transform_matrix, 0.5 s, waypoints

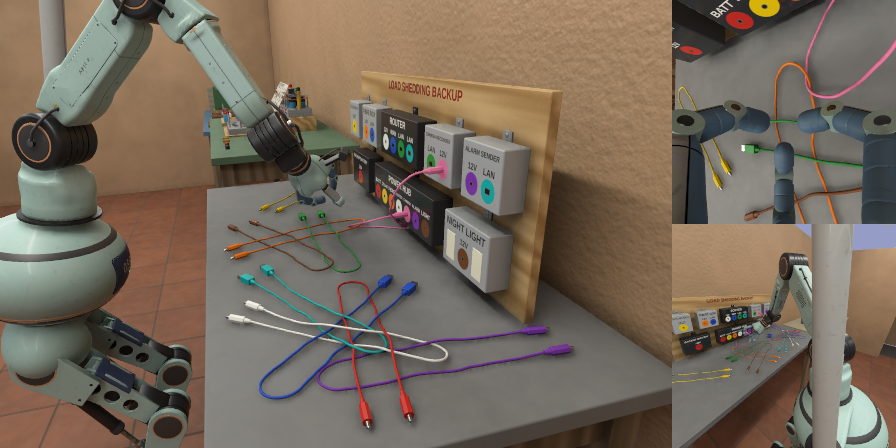R 540 -100 99, 55 47 -68, -43 -54 -72, 27, tips 0 -22 133, 18 11 133, -18 11 132. Base. Camera 302 -1107 424, 22 91 -35, 97 -25 -4
matrix: 0.714 -0.429 0.553 0.540 -0.693 -0.542 0.475 -0.100 0.097 -0.722 -0.685 0.099; gripper: 0.027; thumb: 0.000 -0.022 0.133; index: 0.018 0.011 0.133; middle: -0.018 0.011 0.132
base: 0.000 0.000 0.000

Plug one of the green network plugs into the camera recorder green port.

matrix: 0.987 -0.070 0.143 0.492 -0.148 -0.737 0.660 -0.024 0.059 -0.673 -0.738 0.069; thumb: 0.000 -0.021 0.133; index: 0.019 0.011 0.133; middle: -0.019 0.012 0.133
